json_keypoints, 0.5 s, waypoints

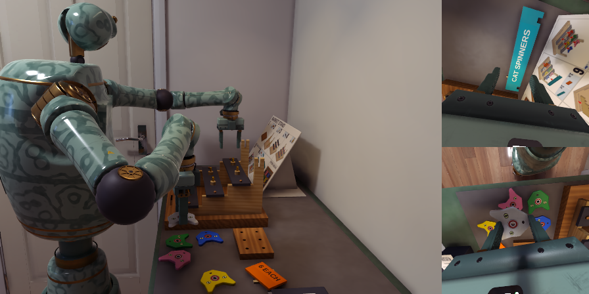R 301 -251 131, 0 -1 -100, -1 100 -1, 53. L 590 348 152, 0 0 -100, 100 -9 0, 63. Base. Camera 202 -1038 504, 24 94 -24, 97 -24 2
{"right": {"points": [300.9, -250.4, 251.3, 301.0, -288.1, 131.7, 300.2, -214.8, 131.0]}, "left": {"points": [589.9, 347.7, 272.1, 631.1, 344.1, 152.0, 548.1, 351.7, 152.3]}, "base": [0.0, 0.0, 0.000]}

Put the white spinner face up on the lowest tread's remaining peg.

{"right": {"points": [324.8, -129.5, 263.4, 345.8, -153.6, 143.5, 304.9, -105.2, 143.3]}, "left": {"points": [589.9, 348.2, 272.0, 631.1, 344.4, 151.9, 548.0, 352.0, 152.2]}, "base": [-0.1, 0.0, 0.000]}
